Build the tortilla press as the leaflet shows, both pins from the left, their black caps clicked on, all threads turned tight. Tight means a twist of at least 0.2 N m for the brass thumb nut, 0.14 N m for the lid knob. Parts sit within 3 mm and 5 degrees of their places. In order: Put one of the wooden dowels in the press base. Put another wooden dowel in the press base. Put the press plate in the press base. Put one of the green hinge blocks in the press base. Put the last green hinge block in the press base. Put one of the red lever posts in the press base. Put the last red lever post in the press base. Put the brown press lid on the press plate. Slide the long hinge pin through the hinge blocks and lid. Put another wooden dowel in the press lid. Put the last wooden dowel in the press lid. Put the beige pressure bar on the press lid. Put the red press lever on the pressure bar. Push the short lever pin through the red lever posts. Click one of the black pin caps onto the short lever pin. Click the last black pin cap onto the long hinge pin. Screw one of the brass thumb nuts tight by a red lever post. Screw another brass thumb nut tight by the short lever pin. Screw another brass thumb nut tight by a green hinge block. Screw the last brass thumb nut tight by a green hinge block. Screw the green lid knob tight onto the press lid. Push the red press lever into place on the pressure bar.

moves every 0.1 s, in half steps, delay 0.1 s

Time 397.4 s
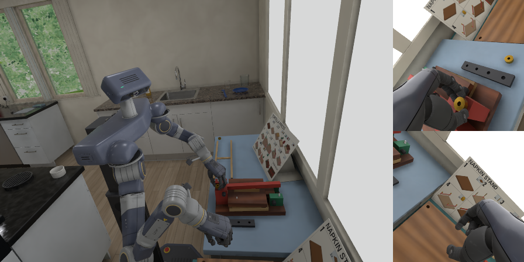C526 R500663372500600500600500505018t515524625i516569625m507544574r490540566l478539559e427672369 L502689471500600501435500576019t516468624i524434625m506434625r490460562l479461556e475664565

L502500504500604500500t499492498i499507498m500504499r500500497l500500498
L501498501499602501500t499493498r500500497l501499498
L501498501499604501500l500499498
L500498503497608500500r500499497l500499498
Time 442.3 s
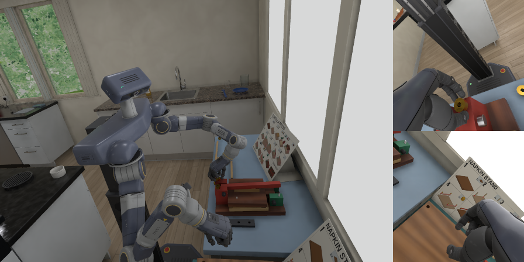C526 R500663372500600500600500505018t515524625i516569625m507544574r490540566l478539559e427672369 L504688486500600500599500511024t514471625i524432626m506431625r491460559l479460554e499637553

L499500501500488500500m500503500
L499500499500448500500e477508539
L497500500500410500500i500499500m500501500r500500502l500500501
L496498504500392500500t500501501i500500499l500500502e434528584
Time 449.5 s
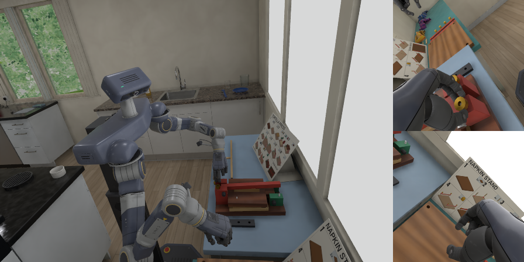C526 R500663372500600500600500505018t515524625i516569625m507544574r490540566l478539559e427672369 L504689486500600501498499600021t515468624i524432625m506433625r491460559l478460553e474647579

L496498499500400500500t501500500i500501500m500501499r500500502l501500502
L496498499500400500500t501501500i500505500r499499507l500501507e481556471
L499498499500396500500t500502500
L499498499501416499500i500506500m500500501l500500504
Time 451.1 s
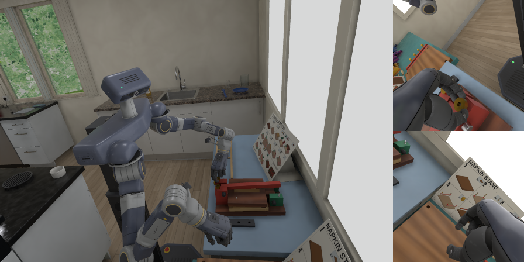C526 R500663372500600500600500505018t515524625i516569625m507544574r490540566l478539559e427672369 L504689486500600501558499582018t516468624i524436625m506433625r490459558l478460553e482645573

L499498499500612500500t500498500i500502500m500502500r500500501e574466416
L499498499500602500500t500501500i500499500m500499500l500501501
L499498499500528500500e519490474
L499500501500442500500
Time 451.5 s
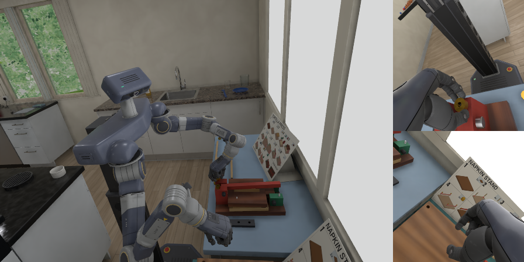C526 R500663372500600500600500505018t515524625i516569625m507544574r490540566l478539559e427672369 L505688485500600501598500522021t516470624i524435625m506433625r490459558l478460553e498639556

L497500506499398499500e438526579
L496498507499388499500m500502500
L496498504500388500500e420524576
L497500500500388500500
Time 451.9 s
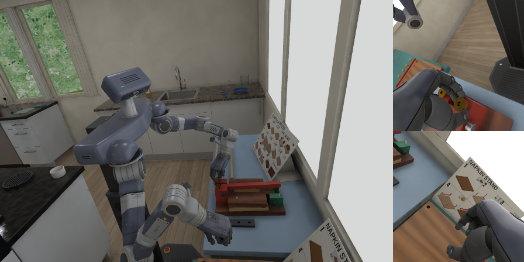C526 R500663373500600500600500505018t515524625i516569625m507544574r490540566l478539559e427672369 L504688486500600501549499587021t516469624i524434625m507432625r490459559l478461553e483645573

L499500499499390499500i500501500m500504499e424514554
L497500500499392499500e427534533
L496498502499398501500m500503499e438552510
L499498501500400500500
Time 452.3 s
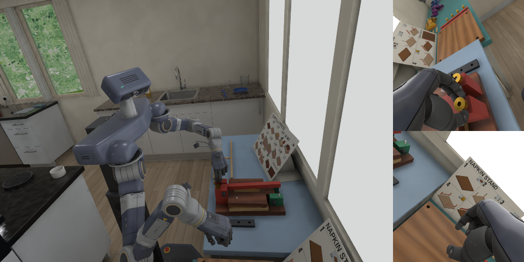C526 R500663372500600500600500505018t515524625i516569625m507544574r490540566l478539559e427672369 L504689486500600501480499598021t515470624i524435625m507433625r490459559l478461553e470649580

L499500501501400499500t500501500i499500500m500501500r500501507l501500506
L499500501500396500500t500497500i499502500m500502500
L499498501499414499500t501492498i499504499m499503499r500500503l501500502
L500498503500454497500t501490497i499505499m499505498r500500497l501500497
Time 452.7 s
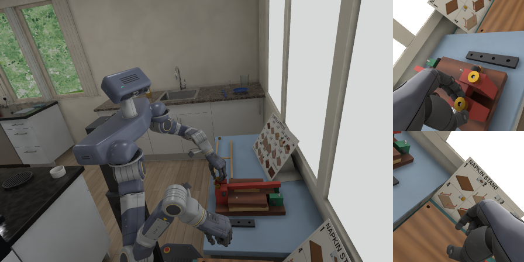C526 R500663372500600500600500505018t515524625i516569625m507544574r490540566l478539559e427672369 L503688486499600500419500559020t515469624i524435625m507433626r490460565l479461559e465661575

L500500503501506499500t500493498r500500497l501500497
L500500503503560500500t500494499r500500497l501500498
L500500506501594501500r500500497l500500498
L500500506499602501500t499492498i500504499l500500498e511430544
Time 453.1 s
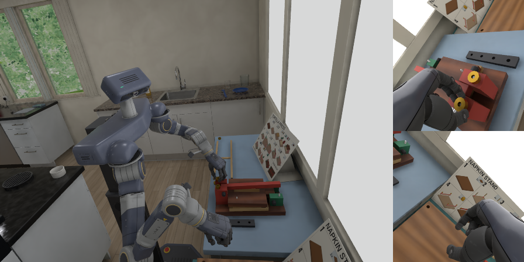C526 R500663372500600500600500505018t515524625i516569625m507544574r490540566l478539559e427672369 L503689486500600501431499572018t516468624i523435625m506434625r490460561l479461555e465661575

L502500504499598501500i500505499m500505499r500499497l500500498
L501498501499598499500t499492497i500506498l500499498
L501498501499602499500r500499498
L501498501499606501500
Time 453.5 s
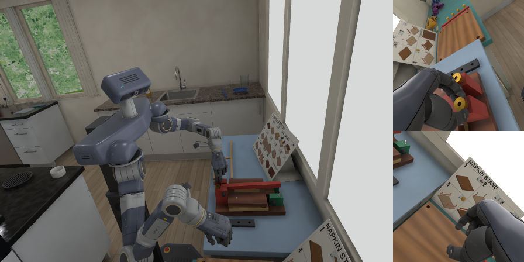C526 R500663372500600500600500505018t515524625i516569625m507544574r490540566l478539559e427672369 L504689486500600501498499600018t516467624i524435625m506434625r490459558l479460553e471648580

L501498501499610501500t498492498i499505499r499499499l500499499
L500498500499612501500
L500498500499612501500t499493498i499504499e582470423
L500498500500612500500t500497499i500502499m500502499r501500500
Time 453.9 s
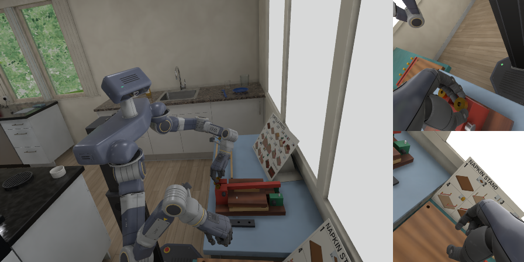C526 R500663372500600500600500505018t515524625i516569625m507544574r490540566l478539559e427672369 L504689486500600501572500569018t515468624i524436625m506434625r490458557l478459552e486645569

L499498499500608500500t501500500i500499500m500499500l500501501e567462415
L499498499500574500500t501501500i500498500m500498500
L497498500500530500500
hold
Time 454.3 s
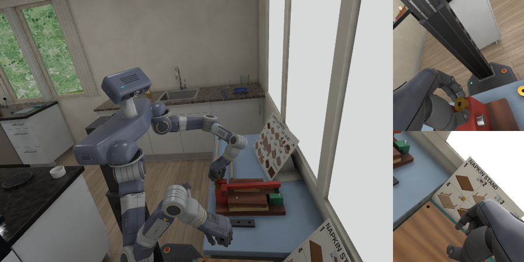C526 R500663372500600500600500505018t515524625i516569625m507544574r490540566l478539559e427672369 L505688486500600501599500512021t517469624i524434625m506433625r491458557l478460552e499638553

Lm500501500
L497500503500496500500t499499499i500501500m500501500
L497500503500462500500
L497500503499418499500t499498499e455526565
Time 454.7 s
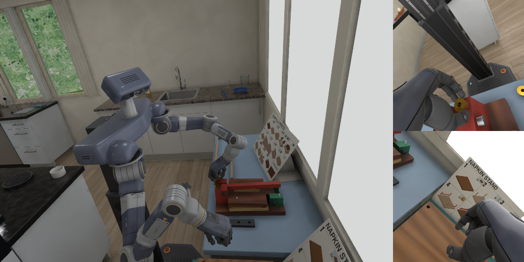C526 R500663372500600500600500505018t515524625i516569625m507544574r490540566l478539559e427672369 L505689486500600501597500523021t516470624i524434625m506433625r491458557l478460552e498639555

L496498504499394499500
L496498504500388500500e426530581
L497498503500388500500i500501500
L497500503500390500500e420522564
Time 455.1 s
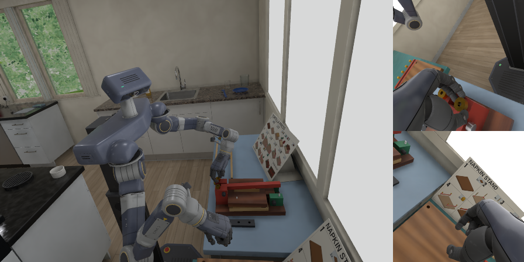C526 R500663373500600500600500505018t515524625i516569625m507544574r490540566l478539559e427672369 L504688486500600501559499581021t515470623i524434625m506433626r491458557l478460552e487644569

L497500500499392499500t501499500
L496500502500394500500t501500500e426532534
L497500503500394500500i500502499e437548511
L499500501500396500500t501500500
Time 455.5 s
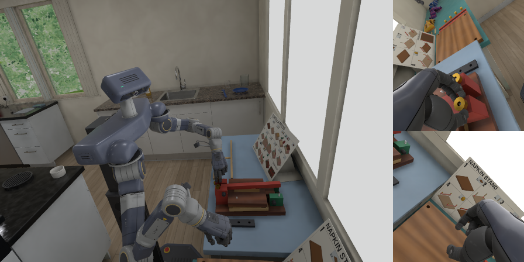C526 R500663372500600500600500505018t515524625i516569625m507544574r490540566l478539559e427672369 L503689486499600501473499596021t516469623i524434625m506432626r491458557l478460552e467652580

L500498500500398500500t499500501i499502500m500503499r499502509l501501507e475556474
L500498500501396499500t499496499i499503499m500505498r499501507l501501505
L501498501500412497500t500492498i498505499m500507498r499500502l501499501
L502498504500452497500r500500497l501499497
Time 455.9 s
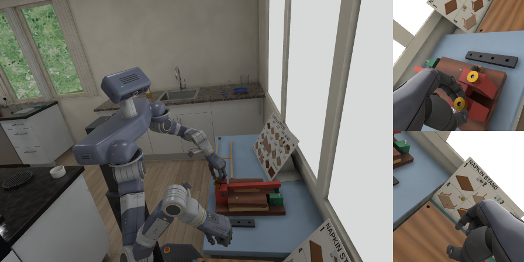C526 R500663372500600500600500505018t515524625i516569625m507544574r490540566l478539559e427672369 L503689486499600500416500554019t515468623i524435625m506434625r490459563l479461557e464665572

L502498504501506499500t501494499m500504499r500500497
L500500506503562500500t500495499i499504499r500499497l500500498
L500500506501594501500t499493498r500499497l500500498
L500500506499602501500i500505499m501504498l500500498
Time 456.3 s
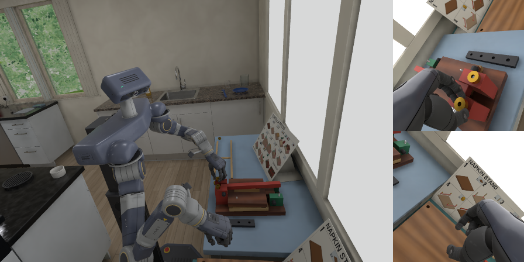C526 R500663372500600500600500505018t515524625i516569625m507544574r490540566l478539559e427672369 L503689486499600502438498579018t517468623i524435625m505434625r490459559l479460553e465658578

L500500506497602500500r500499498l500499498
L502498504497602500500i499506499r500499498
L501498501497604500500m500506498
L501498501497608500500r500499499l500499499
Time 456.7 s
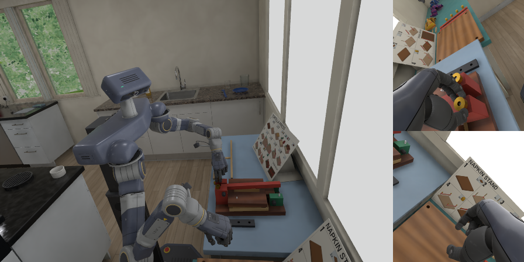C526 R500663372500600500600500505018t515524625i516569625m507544574r490540566l478539559e427672369 L504689486500600501500499600018t516467623i524435625m506434625r490458557l478459552e470649580

L501498501497610500500
L501498501500612500500
L500498500500612500500t500495499i499504499m500504499e584466423
L500498500500612500500t500498500i500501500m500501500
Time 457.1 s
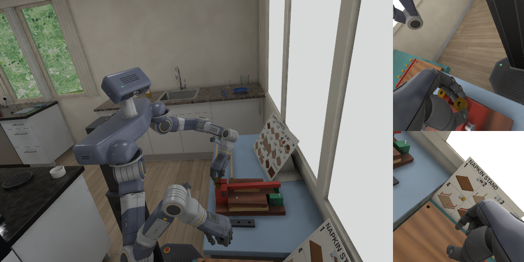C526 R500663372500600500600500505018t515524625i516569625m507544574r490540566l478539559e427672369 L504689486500600501580500560018t516468623i524436625m506434625r490457556l478458551e491643564

L499498501500600500500t500501500i500499500m500499500e560466422
L497498503500526500500i500499500m500499500
L497500503500442500500i500499500
L496500504499398499500e438530576
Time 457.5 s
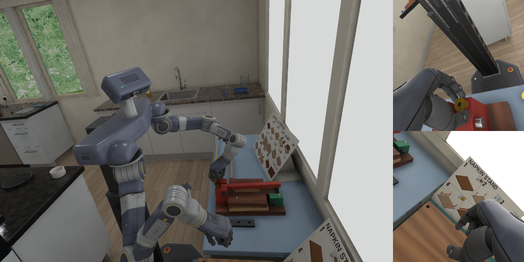C526 R500663372500600500600500505018t515524625i516569625m507544574r490540566l478539559e427672369 L505689486500600501591500542022t515470624i524434626m506433625r490457556l478458551e494641560

L496498507499388499500m500501500
L496498504500388500500e420526576
L497500500500388500500
L500500500500390500500m500503499
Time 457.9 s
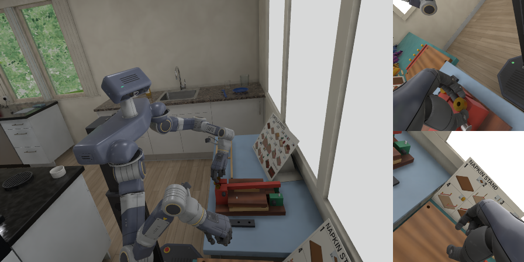C526 R500663372500600500600500505018t515524625i516569625m507544574r490540566l478539559e427672369 L504689486500600501529499596022t515469623i524433626m506432626r490457556l478458551e478647576

L497500500499394499500m500503499e426536529
L496500502500396500500e435548510
L496498502500396500500t500502501i499502500r500501502l500501502
L499498501501396499500t500498501m500501500r500503510l501503509
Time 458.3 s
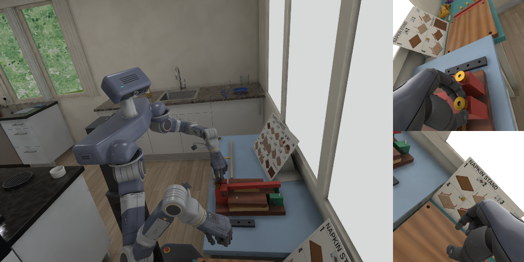C526 R500663372500600500600500505018t515524625i516569625m507544574r490540566l478539559e427672369 L504689486499600501462499592021t515469623i524433626m506433625r490457556l478458551e466653580

L499498501501396499500
L501498501500416497500t500496500
L503498503500458497500t500496500m500501499
L502500504500512500500t500498499i500503499m500502499
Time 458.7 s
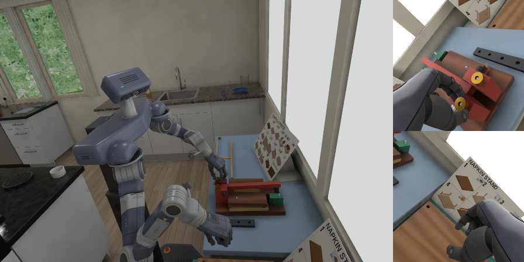C526 R500663372500600500600500505018t515524625i516569625m507544574r490540566l478539559e427672369 L503689486500600500413500550020t515469625i524434626m506433626r490460566l479461560e464665572

L499500504501566501500t501493498i500505499m500504499r500499499l500500499
L500502506500596500500t501489496i499507498m500505498r500500497l501500497
L500500506500604500500t500489497i499508498m500506498e517432543
L502498504499602499500r500500497l501500497
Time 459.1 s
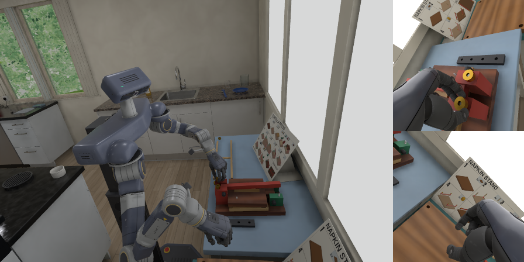C526 R500663372500600500600500505018t515524625i516569625m507544574r490540566l478539559e427672369 L504689486499600502456498590018t517466624i524434626m506433625r490460564l479461557e466654580

L501498501497602500500t499491498r500500497l501500497
L501498501497604500500t499491497r500500497
L500498503499608501500r500500497l500500498
L499498501499610501500r500500497l500500498
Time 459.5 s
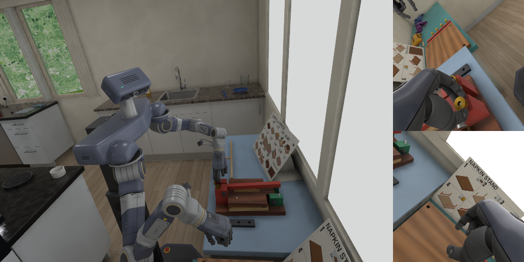C526 R500663372500600500600500505018t515524625i516569625m507544574r490540566l478539559e427672369 L504689486500600501522499598018t516466624i524435626m506433625r491460561l480461555e474648578

L500498500500610500500e583472433
L500498500500612500500t500493498i499505499m500505499
L499498501500612500500t500497500i500501500m500501500r500500501e574466416
L497498500500604500500t500501500i500499500m500499500l500500501e563456422
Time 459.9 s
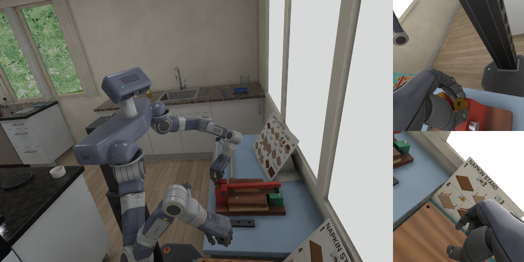C526 R500663372500600500600500505018t515524625i516569625m507544574r490540566l478539559e427672369 L505689486500600501587500549018t515467624i524436626m506433625r491460558l479461553e491643564

L497498500500564500500t500501500i500497500m500497500
L497498500499522501500t500501499i500497500
Lm500499500
Lm500502500
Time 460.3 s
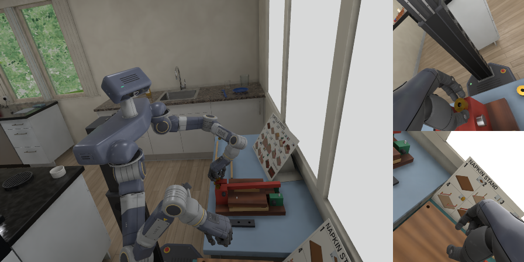C526 R500663372500600500600500505018t515524625i516569625m507544574r490540566l478539559e427672369 L504688486499600500599501512024t516470624i524433626m506431625r491460560l479461554e499637553

L499500501501492499500t499499500e499494507
L499502501501454499500m500502500e480506536
L497502500501412499500
L496500504499392499500t499499500e434530584
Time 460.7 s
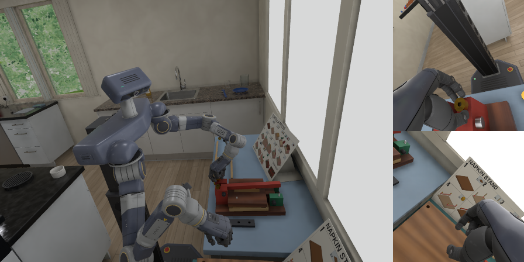C526 R500663372500600500600500505018t515524625i516569625m507544574r490540566l478539559e427672369 L505689486500600501590500544022t515470624i524432626m506433625r491460560l479461554e495640560

L496498504499388499500
L496498504499388499500e420522576
L496498502500390500500
L496498502500392500500t501499500
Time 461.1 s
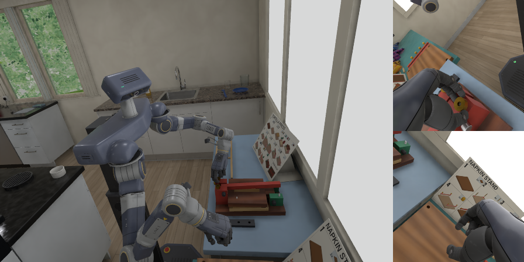C526 R500663373500600500600500505018t515524625i516569625m507544574r490540566l478539559e427672369 L504689486500600501537499593022t514470624i524432626m506432626r491460560l479461554e482644574

L496500502500394500500t501500500e427538530
L496500502499396499500e428578498
L497500500499396499500i500503499r500500504l500500504e446584479
L497500500500396500500t500496500i500507499r499499507l500500506
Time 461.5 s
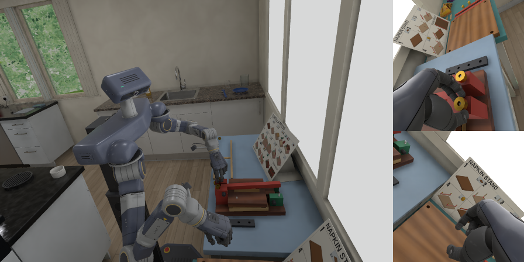C526 R500663372500600500600500505018t515524625i516569625m507544574r490540566l478539559e427672369 L503689486500600500460500592022t515469624i524432626m506432626r491460560l479461554e466653580

L500498500500396500500i500506500
L501498501501420499500i499500500
L503498503500462497500t501497499i498501499m500503499
L502500504501520499500t501493497i498504498m500505498r500500498l500500498
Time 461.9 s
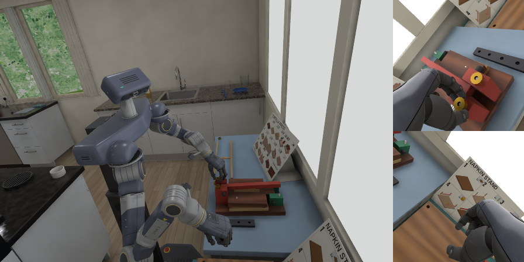C526 R500663372500600500600500505018t515524625i516569625m507544574r490540566l478539559e427672368 L503689485500600500413500549021t515469625i524434626m506433625r490459566l479461560e464667570

L500500506501574501500t501490496m500505498r500500497l501500497
L500500506501600501500t501489497i500506499
L502500504500604500500r500500497l501499497
L500498503497604500500t499491498r500500497
